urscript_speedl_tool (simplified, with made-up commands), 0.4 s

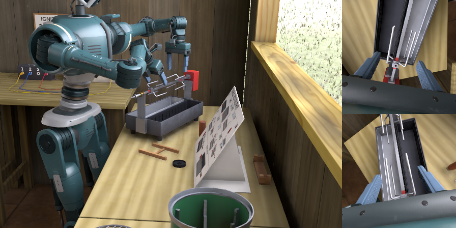R -54 467 1898, 32 79 53, 86 -1 -51, 76. L 39 441 2045, 0 100 0, -85 0 53, 76. Base. Camera 705, 1 31 95, 100 -2 0

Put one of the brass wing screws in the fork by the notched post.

right: speedl(in_tool([0.024, 0.001, -0.031, 0.00, 0.00, 0.00]), a=5)
right: rq_move(79)
left: speedl(in_tool([0.000, 0.000, 0.000, 0.00, 0.00, 0.00]), a=5)
left: rq_move(79)
set_base([0.000, 0.000, 0.000])
